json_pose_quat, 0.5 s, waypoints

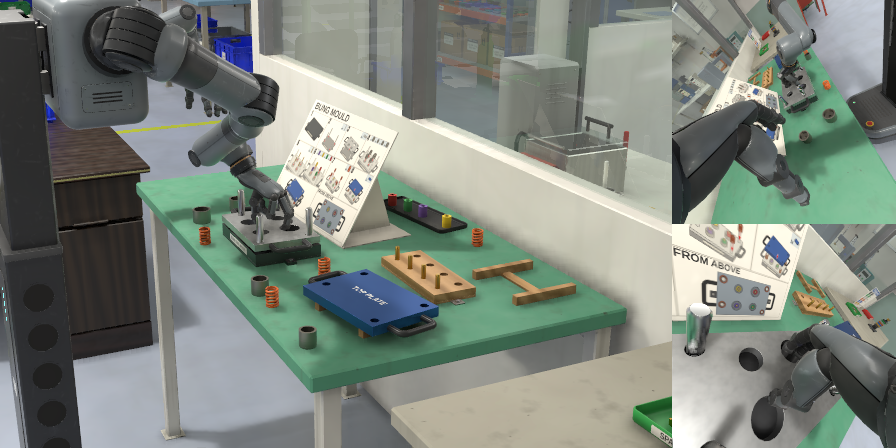R 452 80 54, -2 -2 -100, 66 -76 0, 53, tips 16 13 124, 27 83 125, 6 82 125, -13 42 57. L 421 499 252, -1 -1 -100, -26 96 -1, 96, tips 17 13 122, 29 -106 123, 6 -107 125, -18 -107 121. Base. Camera -330 -2001 828, 39 86 -33, 91 -42 -1
{"right": {"position": [0.452, 0.080, 0.054], "rotation": [0.004, 0.937, 0.350, -0.014], "gripper": 0.053, "thumb": [0.016, 0.013, 0.124], "index": [0.027, 0.083, 0.125], "middle": [0.006, 0.082, 0.125], "ring": [-0.013, 0.042, 0.057]}, "left": {"position": [0.421, 0.499, 0.252], "rotation": [0.004, 0.133, -0.991, 0.005], "gripper": 0.096, "thumb": [0.017, 0.013, 0.122], "index": [0.029, -0.106, 0.123], "middle": [0.006, -0.107, 0.125], "ring": [-0.018, -0.107, 0.121]}, "base": [0.000, 0.000, 0.000]}

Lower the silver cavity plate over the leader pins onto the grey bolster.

{"right": {"position": [0.451, 0.080, 0.051], "rotation": [0.003, 0.937, 0.350, -0.012], "gripper": 0.038, "thumb": [0.020, 0.046, 0.115], "index": [0.026, 0.065, 0.122], "middle": [0.006, 0.066, 0.121], "ring": [-0.013, 0.041, 0.058]}, "left": {"position": [0.420, 0.499, 0.253], "rotation": [0.003, 0.133, -0.991, 0.005]}}
